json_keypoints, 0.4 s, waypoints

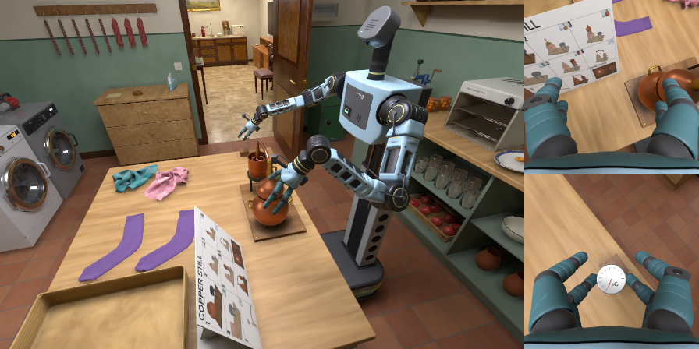R 517 -591 153, 49 -35 -80, -58 -81 0, 62, tips 18 -40 131, 19 39 131, -19 27 131, -19 -28 131. L 551 277 343, 56 -22 -80, -35 -94 1, 112, tips 19 74 127, 19 -73 127, -19 -73 127, -19 73 127. Base. Camera 717 903 867, -17 -81 -57, -98 22 -2
{"right": {"points": [458.4, -548.7, 248.6, 541.3, -557.6, 153.1, 493.4, -624.5, 153.1], "thumb": [18.4, -39.5, 130.9], "index": [18.6, 39.0, 131.0], "middle": [-18.6, 27.1, 130.9], "ring": [-18.6, -27.7, 131.1]}, "left": {"points": [483.8, 303.1, 439.4, 527.9, 215.6, 343.9, 574.1, 338.9, 342.9], "thumb": [18.7, 73.6, 126.6], "index": [18.6, -72.7, 127.0], "middle": [-18.6, -73.3, 126.9], "ring": [-18.6, 73.3, 127.1]}, "base": [0.0, 0.0, 0.000]}

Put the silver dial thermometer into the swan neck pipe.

{"right": {"points": [458.3, -547.5, 249.6, 541.2, -556.4, 154.0, 493.4, -623.2, 154.1], "thumb": [18.4, -39.5, 130.3], "index": [18.6, 38.6, 131.0], "middle": [-18.6, 14.9, 127.9], "ring": [-18.6, -15.4, 128.1]}, "left": {"points": [483.4, 305.3, 439.1, 527.6, 217.7, 343.8, 573.5, 340.6, 342.5], "index": [18.6, -72.6, 127.1], "middle": [-18.6, -73.4, 126.6], "ring": [-18.6, 73.1, 127.1]}, "base": [-19.9, 75.0, -0.037]}
